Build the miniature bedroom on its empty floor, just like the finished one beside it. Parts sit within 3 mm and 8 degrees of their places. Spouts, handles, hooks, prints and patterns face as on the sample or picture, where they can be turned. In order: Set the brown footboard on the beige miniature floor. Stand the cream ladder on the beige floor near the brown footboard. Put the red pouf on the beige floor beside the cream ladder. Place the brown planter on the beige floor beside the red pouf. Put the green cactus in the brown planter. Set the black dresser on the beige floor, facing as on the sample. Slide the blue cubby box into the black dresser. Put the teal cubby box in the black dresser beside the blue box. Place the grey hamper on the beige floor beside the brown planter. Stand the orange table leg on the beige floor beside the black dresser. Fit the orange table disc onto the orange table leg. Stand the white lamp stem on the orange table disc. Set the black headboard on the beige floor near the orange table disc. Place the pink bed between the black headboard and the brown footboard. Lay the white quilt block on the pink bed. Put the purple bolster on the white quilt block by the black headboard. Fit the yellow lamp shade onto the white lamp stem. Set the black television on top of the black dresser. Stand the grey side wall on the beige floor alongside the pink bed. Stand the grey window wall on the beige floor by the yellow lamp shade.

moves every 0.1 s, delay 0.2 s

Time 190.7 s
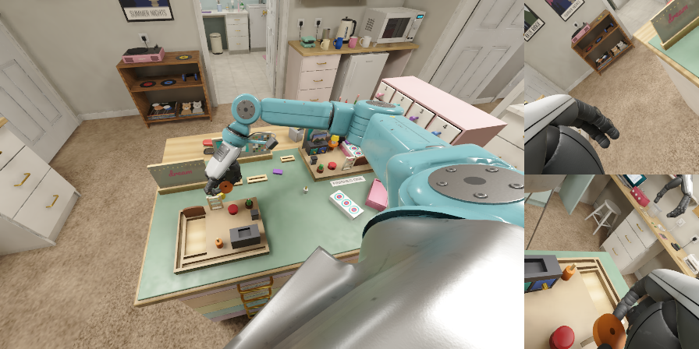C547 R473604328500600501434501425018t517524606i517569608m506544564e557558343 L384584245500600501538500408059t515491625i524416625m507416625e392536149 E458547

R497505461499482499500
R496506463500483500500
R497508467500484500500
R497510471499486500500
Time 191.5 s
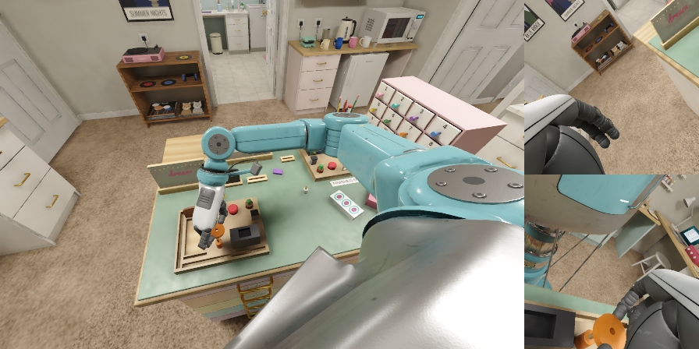C547 R471612303500600500469500405018t517524606i517569608m506544564e544565342 L384584245500600501538500408059t515491625i524416625m507416625e392536149 E458547

hold
hold
hold
R500500500499500500500
R500501500498500500500
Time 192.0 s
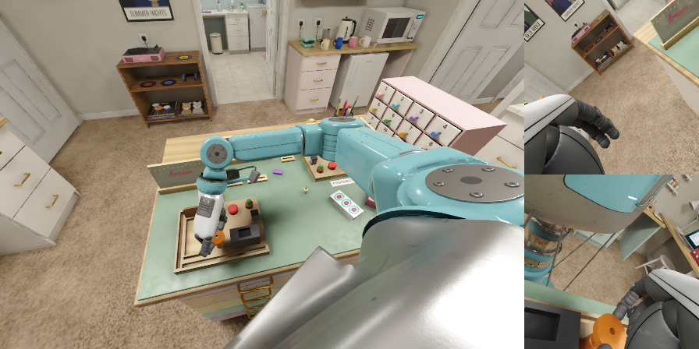C547 R470614302500600500470500404018t517524606i517569608m506544564e543566341 L384584245500600501538500408059t515491625i524416625m507416625e392536149 E458547

R500501500498500501500
R500500500498500501500
R500501501
R500502501
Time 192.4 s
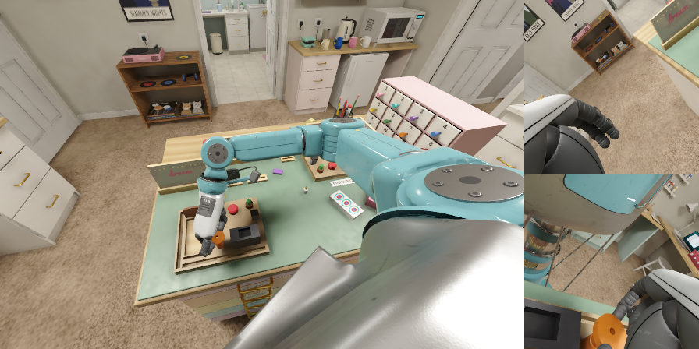C547 R470615302500600497470497405018t517524606i517569608m506544564e544567341 L384584245500600501538500408059t515491625i524416625m507416625e392536149 E458547

R500503500
R500503500
R500503500
R500503500
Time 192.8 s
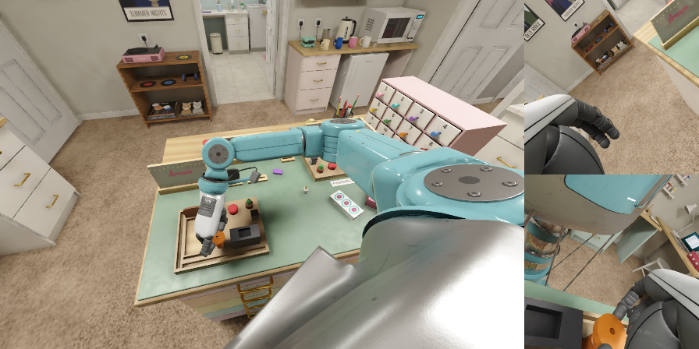C547 R470616302500600497470497405018t517524606i517569608m506544564e544567341 L384584245500600501538500408059t515491625i524416625m507416625e392536149 E458547

hold
hold
hold
R500502500t501502500i501495498m500501500
R500504500
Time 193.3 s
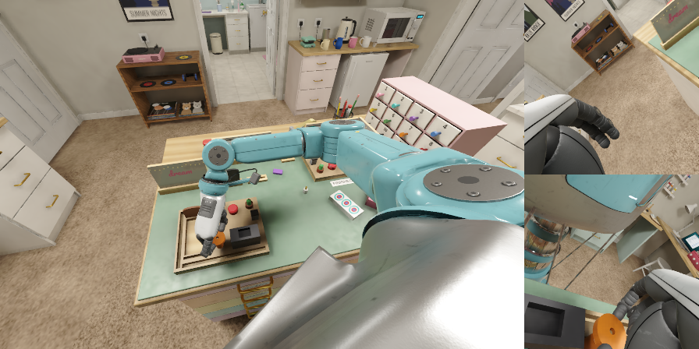C547 R470616302500600497470497405018t517524606i517569608m506544564e544567341 L384584245500600501538500408059t515491625i524416625m507416625e392536149 E458547

R500506500
R500507500
R500506500e499499501
R500505500
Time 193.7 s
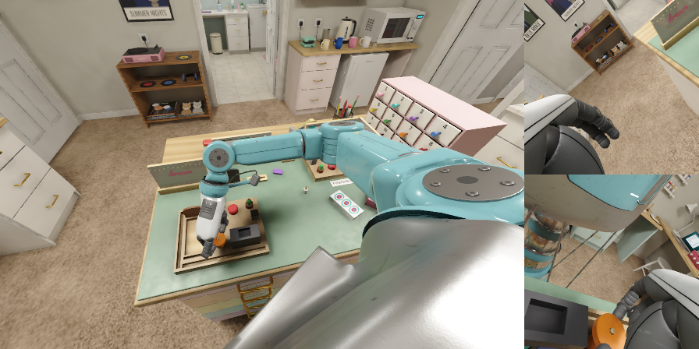C547 R470619302500600497470497405019t518523607i518569608m506545564e544568340 L384584245500600501538500408059t515491625i524416625m507416625e392536149 E458547

R500503500
R500502500
hold
R500500500
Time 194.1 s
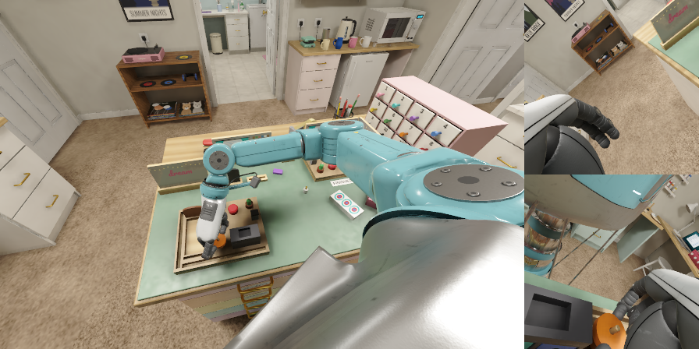C547 R470620302499600497470497405019t518523607i518569607m506545564e544568340 L384583245500600501538500408059t515491625i524416625m507416625e392536149 E458547

hold
hold
Ri500496499
Rt500501500i500499500
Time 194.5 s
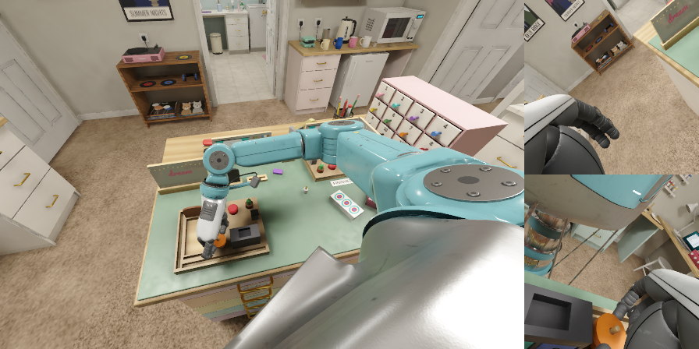C547 R470620302500600497470497405019t518523607i518569607m506545564e544568340 L384583245500600501538500408059t515491625i524416625m507416625e392536149 E458547

Rt500499500i500501500
Rt500498500
Rt500497500i500502500
Rt500497500i500502500
Rt499495500i500506500m500500502
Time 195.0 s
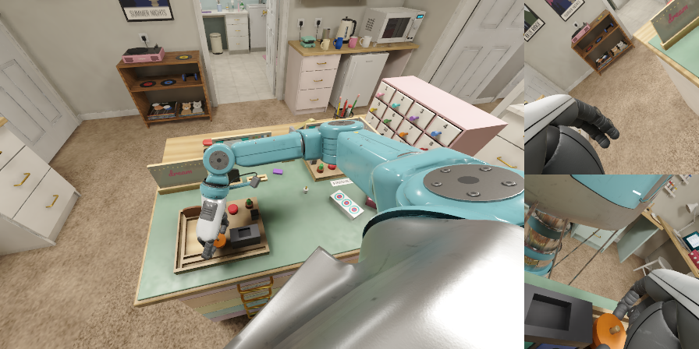C547 R470620302500600497470497405021t518521607i517571608m506545564e544568340 L384583245500600501538500408059t515491625i524416625m507416625e392536149 E458547

Ri499506500m500499505
Rm500500506
Rt499499500m500500506
R500499500m500500505
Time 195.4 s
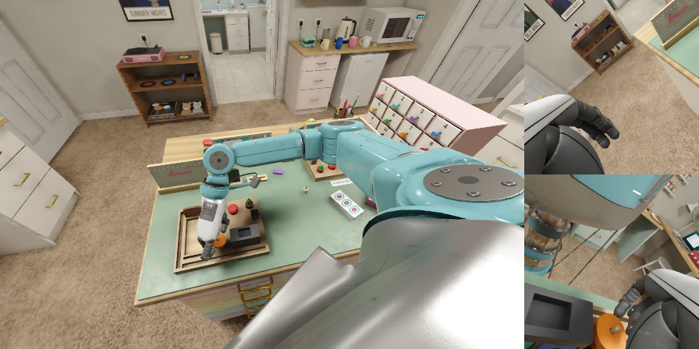C547 R470620302500600497470497405029t517517607i517577608m506544568e544568340 L384583245500600501538500408059t515491625i524416625m507416625e392536149 E458547

R500495500m500499504
R500490500
R500484500
R500482500
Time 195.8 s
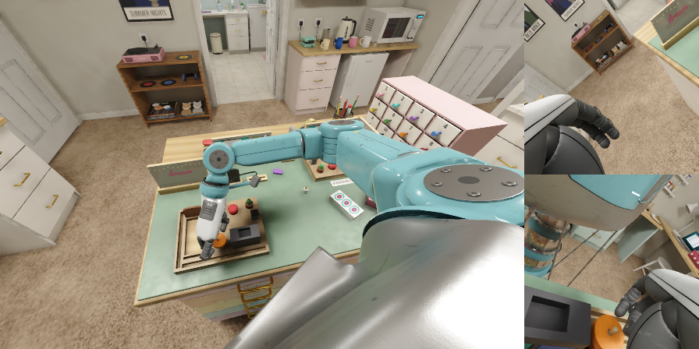C547 R470617302499600497470497405029t516516607i516577608m506543574e544567341 L384583245500600501538500408059t515491625i524416625m507416625e392536149 E458547

R500488500
hold
hold
hold
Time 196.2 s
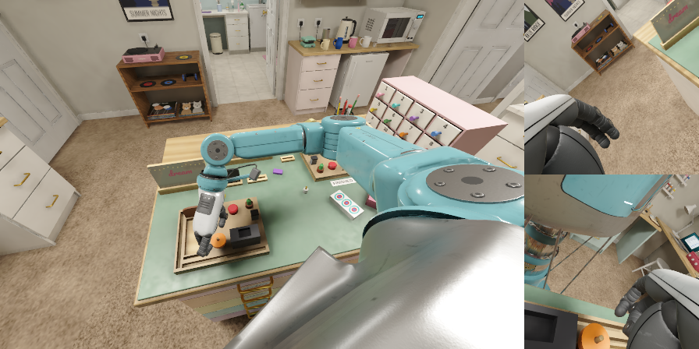C547 R470612302500600497470497405029t516516607i516577608m506543574e544565341 L384583245500600501538500408059t515491625i524416625m507416625e392536149 E458547

R500500500e499493502
Re498482506
Re497475508
Re496474507
Re495473506
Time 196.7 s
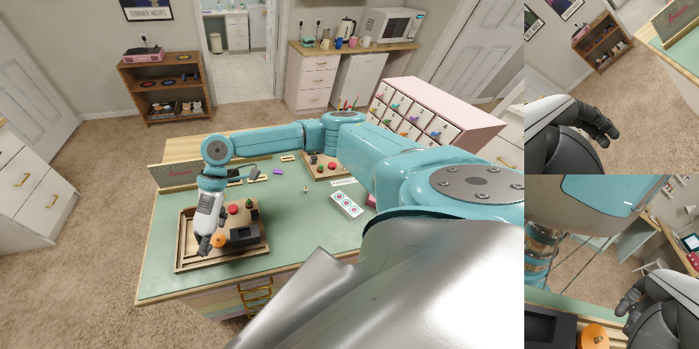C547 R470613302500600497470497405029t516516607i516577608m506543574e543559344 L384583245500600500538500408059t515491625i524416625m507416625e392536149 E458547

Re494473505
Re493474504
Re492474503
Re492473502
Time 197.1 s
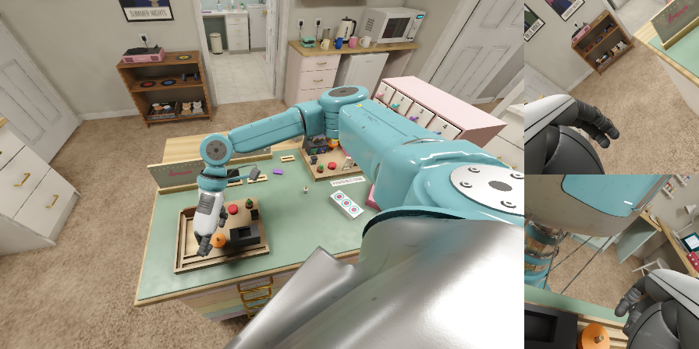C547 R470613302500600497470497405029t516516607i516577608m506543574e541548346 L384584245500600501538500408059t515491625i524416625m507416625e392536149 E458547

Re490477500
hold
hold
hold
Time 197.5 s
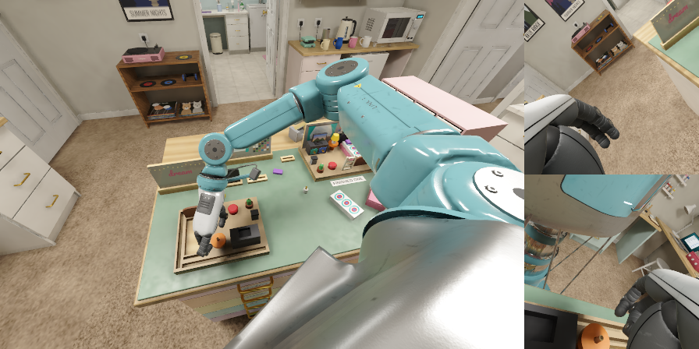C547 R470613302500600497470497405029t516516607i516577608m506543574e538539346 L384583245500600501538500408059t515491625i524416625m507416625e392536149 E458547

hold
R504496503500502500500
R507492505500503500500
R506494504e507494500
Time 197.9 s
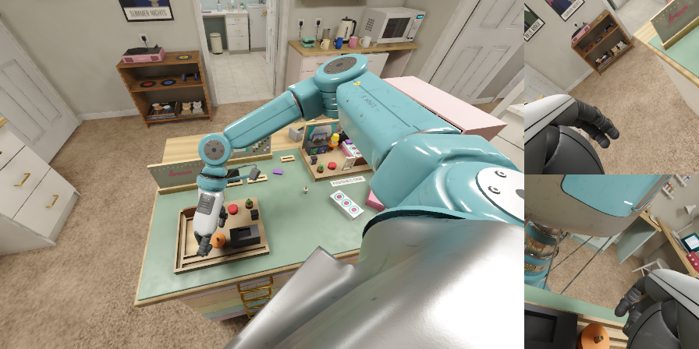C547 R471612303500600497469497405029t516516607i516577608m506543574e539539346 L384584245501600501538500408059t515491625i524416625m507416625e392536149 E458547

R502498502
hold
hold
hold
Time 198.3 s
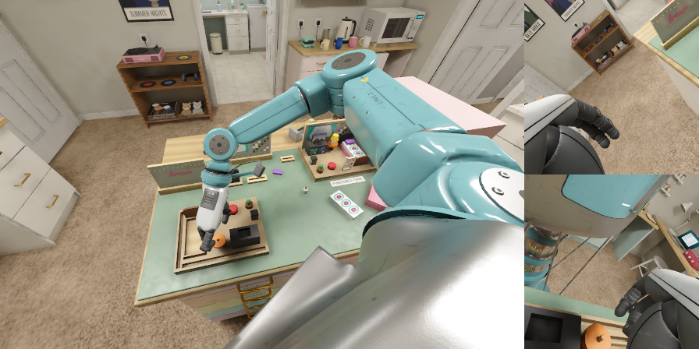C547 R472611304499600497468497405029t516516607i516577608m506543574e541537346 L384584245500600501538500408059t515491625i524416625m507416625e392536149 E458547

Rt501499504i500503506m500500505
Rt502492512i501512514m499502521
Rt501482516i502522516m498522542
Rt498475512i504523510m500555545
Rt498479505i505512504m501554530
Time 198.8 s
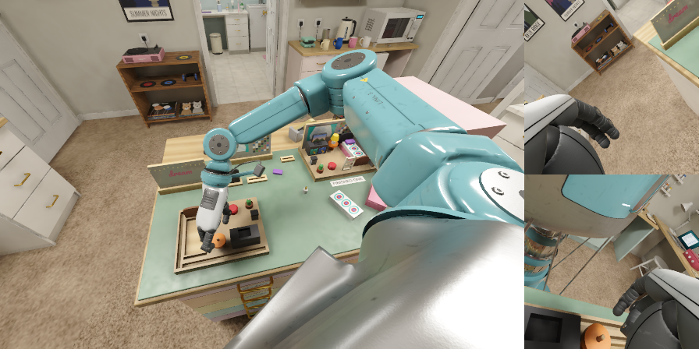C547 R472611304500600497468497405054t518504621i517596624m505552606e541537346 L384584245500600501538500408059t515491625i524416625m507416625e392536149 E458547

Rt499488500i506503501m502542510
Rt499496499i504502500m501520500
hold
R501499500500501500500t499503501i501498500m500497499
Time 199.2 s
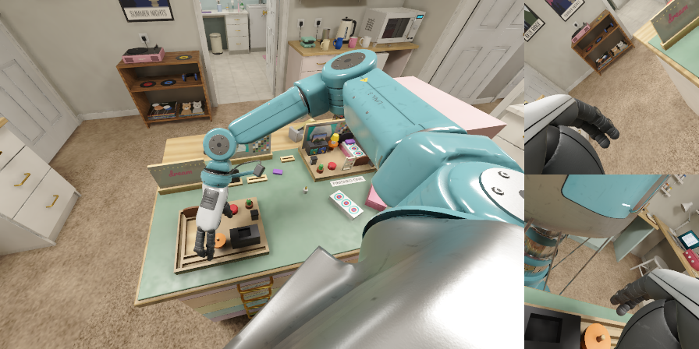C547 R472611304500600497468497405096t516488623i523603625m506603626e541537346 L384584245500600501538500408059t515491625i524416625m507416625e392536149 E458547

R505495504500502500500t500508502i500491501m500489500
R511491508500504500500t500514501i500486501m500488500
R519491514500507500500t500513500i500488500m500488500
R525493518500510500500t500510500i500490500m500488500
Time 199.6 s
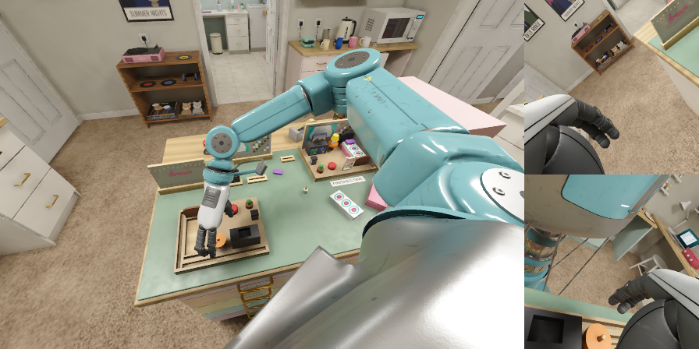C547 R475609306499600497465497406085t515496625i524596626m506596625e545536346 L384584245500600501538500408059t515491625i524416625m507416625e392536149 E458547

R531495523501513500500t500509500i500489500m500488500e546497493
R536496527501515499500t500513500i500489500m500488500e552498489
R539497529500516499500i500489500m500488500e555502484
R541498530500516499500t500510500i500488500m500488500e553505480
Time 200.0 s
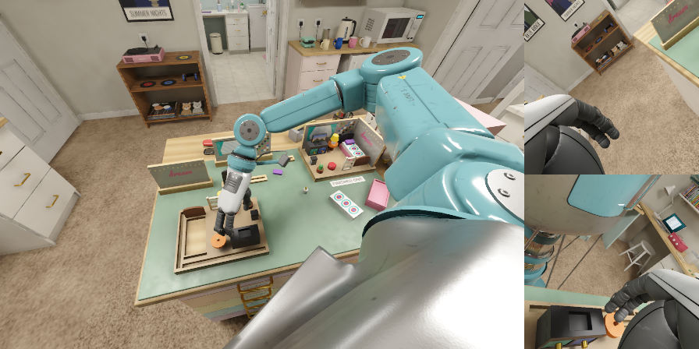C547 R487606315499600498448498414058t515509625i524582626m506582625e564535344 L384584245501600501538500408059t515491625i524416625m507416625e391536149 E458547

R542499531501516500500t500509500i500489500m500489500e551506475
R541500530501516500500t500510500i500494500m500495500
R541500530501517499500t500500499
R542502531500517498500t500504499i500496499m500496499
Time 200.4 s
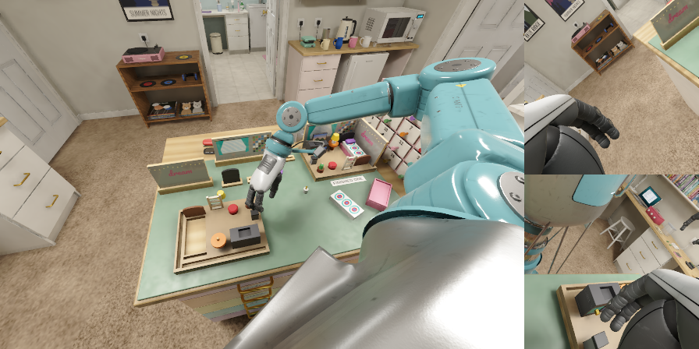C547 R507605330498600499427498432031t515523625i524569626m506569625e587538333 L384583245500600501538500408059t515491625i524416625m507416625e392536149 E458547

R541504531500517499500t500503500i500498500m500498500
R540506530501516499500t500503500
R537508528501515499500t500506499i500497499m500498499
R533510525500513499500t500499500i500501500m500501500e513506483
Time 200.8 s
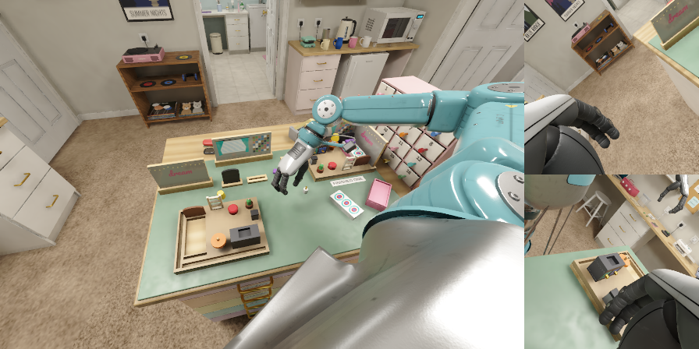C547 R524607343500600500412499452027t515525624i524567626m506567625e600542321 L384583245500600501538500408059t515491625i524416625m507416625e392536149 E458547

R527514520500510499500t500501500i500501500e508508488
R519516515501508500500e505504493
R511516509501505500500e501500499
R505515503
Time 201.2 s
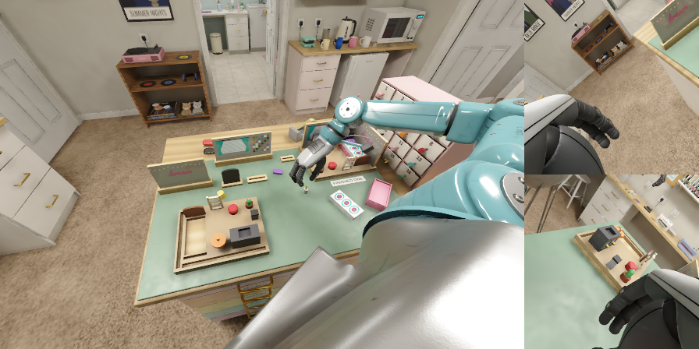C547 R535613351499600500406500465026t515526624i524567625m506567625e605544316 L384583245500600501538500408059t515491625i524416625m507416625e392536149 E458547

R501509501
hold
hold
R499504499
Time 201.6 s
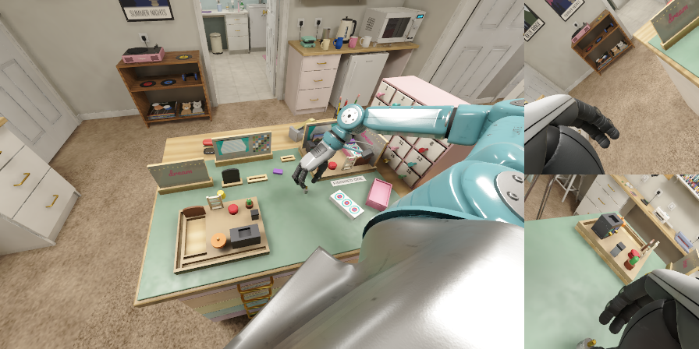C547 R536616351500600500406500465026t515526624i524567625m506568625e604544316 L384583245500600501538500408059t515491625i524416625m507416625e392536149 E458547

R499509499
R499513500
R500514500
R500513500
R500512500
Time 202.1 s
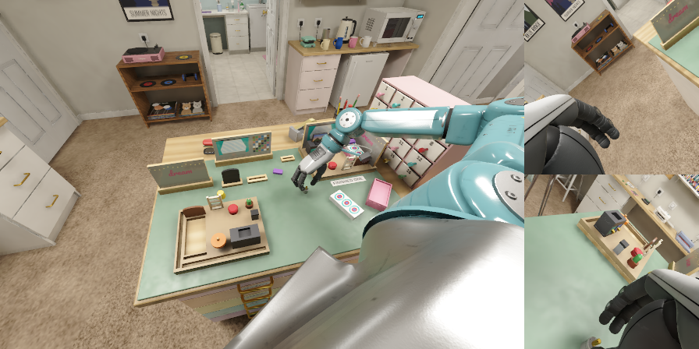C547 R535620351500600500406500465026t515526624i524567625m506568625e603543318 L384583245500600501538500408059t515491625i524416625m507416625e392536149 E458547

R500509500
R500507500
hold
R500501500
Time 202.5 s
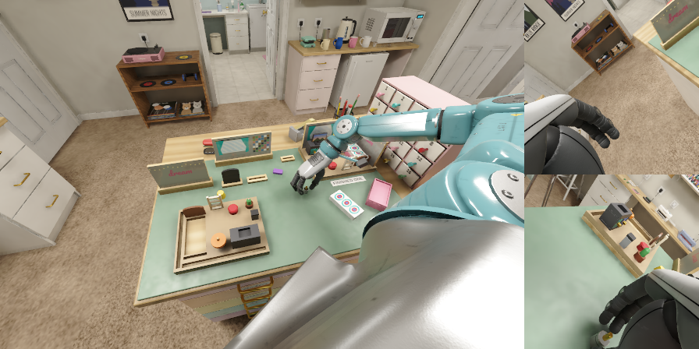C547 R535625351500600500406500465026t515526624i524567625m506568625e602543320 L384583245500600501538500408059t515491625i524416625m507416625e392536149 E458547

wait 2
Rt500504500i500495500m500495500
hold
Ri500495500m500495500
Rt500503500i500495500m500495500
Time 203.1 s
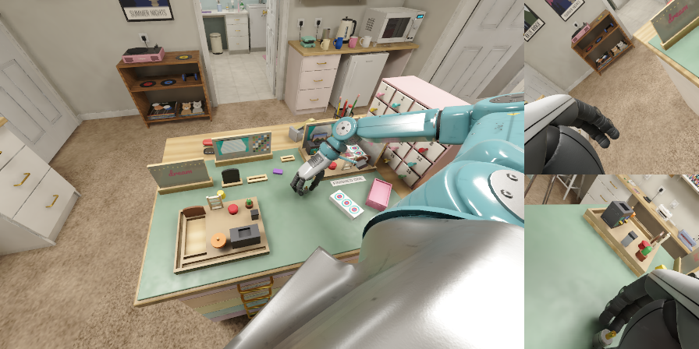C547 R535626351500600500406500465020t516529624i524564625m506564625e601543320 L384583245500600501538500408059t515491625i524416625m507416625e392536149 E458547

Rt500503500i500495500m500495500
Ri500495500m500495500
Rt499503500i500495500m500495500
Rt499501500i500495500m500495500
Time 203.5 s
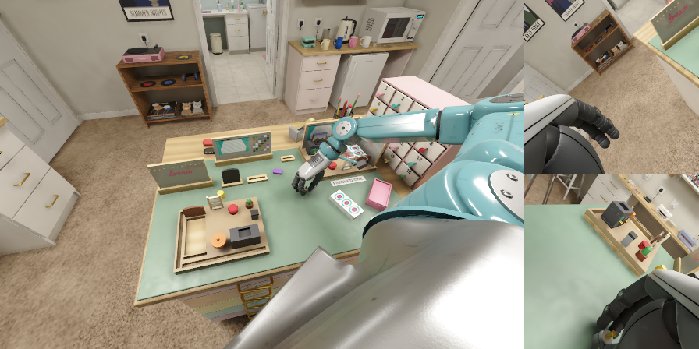C547 R535625351500600500406500465012t516532624i524558626m506559625e601543320 L384583245500600501538500408059t515491625i524416625m507416625e392536149 E458547

Rt500499500i500494500m500500499
Rt500502499i500499499m500499499
Rt501507498i499498498m500497498
Rt501509498i499499499
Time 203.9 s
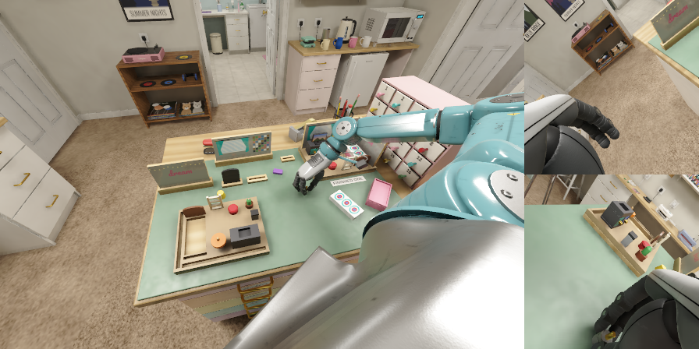C547 R535625351500600500406500465010t515531624i524554626m506557625e601543320 L384583245500600501538500408059t515491625i524416625m507416625e392536149 E458547

R500497500t501506499
R500491500t500506499
R499484499i499497499
R497478498
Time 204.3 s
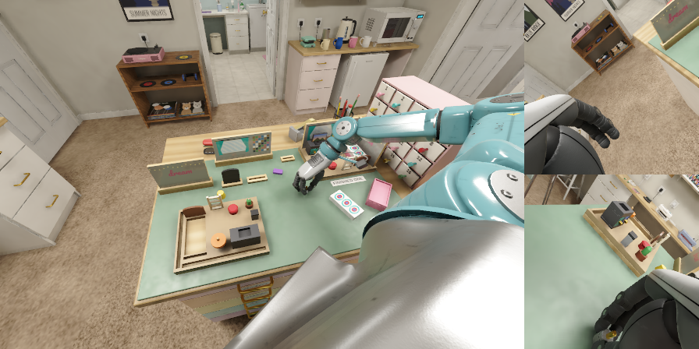C547 R535624351500600500406500465008t516533624i524555626m506557625e602543319 L384583245500600501538500408059t515491625i524416625m507416625e392536149 E458547

R492472494499498500500
R485467489499495500500t500506498
R476468482500493500500
R467473476500491500500
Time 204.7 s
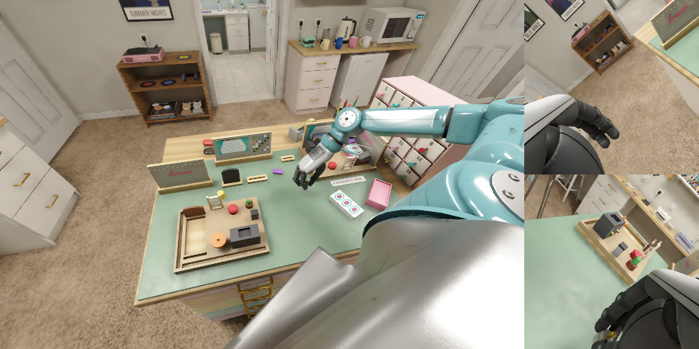C547 R533614349500600500407500463008t515533624i524555626m506557625e604543317 L384583245500600501538500408059t515491625i524416625m507416625e392536149 E458547

R461479471500489500500
R458485469500488500500
R457491468500487500500
R456495467499487500500
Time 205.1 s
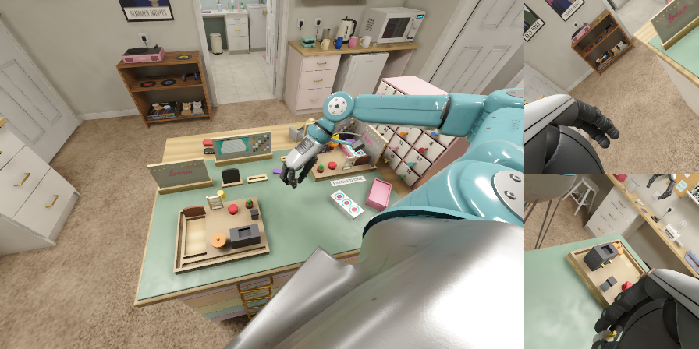C547 R519603339500600500413500450008t515533624i524555626m506557625e598541323 L384583245500600501538500408059t515491625i524416625m507416625e392536149 E458547

R456498467499487501500
R456500468500487501500t500507498i499496498
R457501468500487500500t501508498m500496498e450492528
R456501468499488500500e446491525
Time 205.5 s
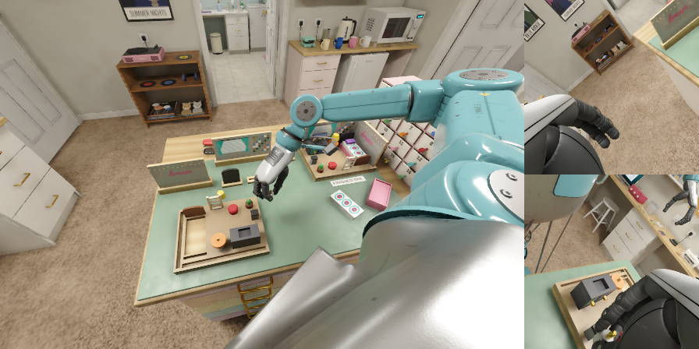C547 R497602323500600500426500433008t515533624i524555625m506557625e582538336 L384583245500600500538500408059t515491625i524416625m507416625e392536149 E458547

R458503469499488501500e447493520
R462505471500489501500
R467506475500491501500
R473507480500492501500
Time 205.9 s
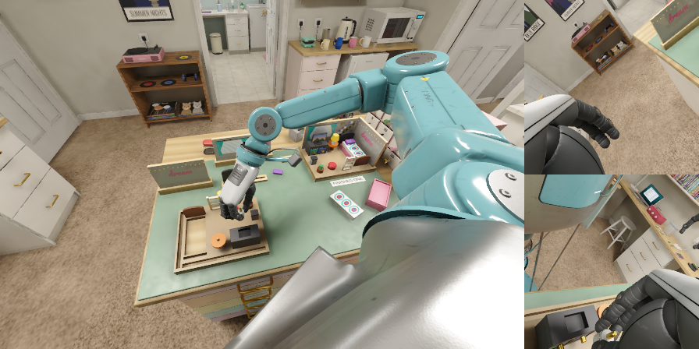C547 R482603311501600500438500422007t516533624i523555625m507556625e559535345 L384583245500600500538500408059t515491625i524416625m507416625e392536149 E458547

R481509486500494501500t500506499i500498500m500497500
R490510492
R496509497500499500500i500497499m500497499
hold
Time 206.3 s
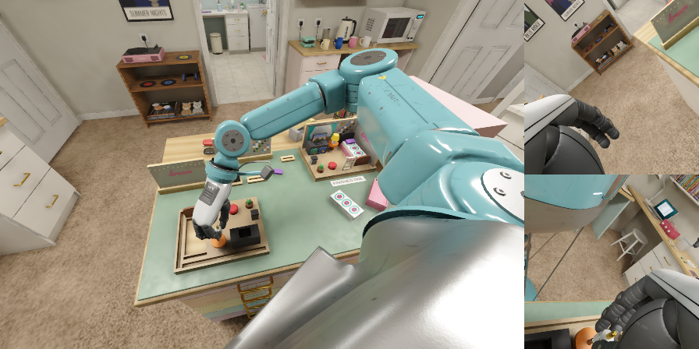C547 R471607303500600500446500416008t515533624i524556626m507557626e546537346 L384583245500600500538500408059t515491625i524416625m507416625e392536149 E458547

hold
hold
R501501500500500501500
R501502500501500502500
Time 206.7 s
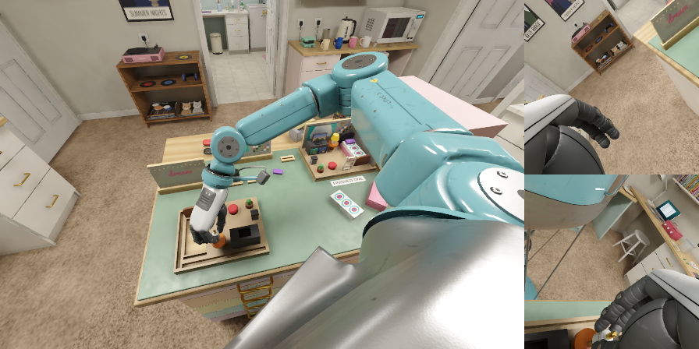C547 R471608302500600500447500415008t515533624i524555625m507557626e545538346 L384583245500600501538500408059t515491625i524416625m507416625e392536149 E458547

R501502499501500502500
R501501499501500502500
R500501500
R500502500
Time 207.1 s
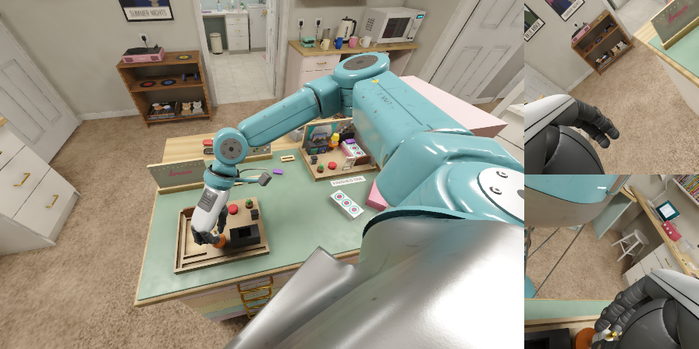C547 R471608302498600501447500415008t515533624i524555625m507557626e546538346 L384583245500600501538500408059t515491625i524416625m507416625e392536149 E458547

R500502500
R500502500
R500503500
R500503500
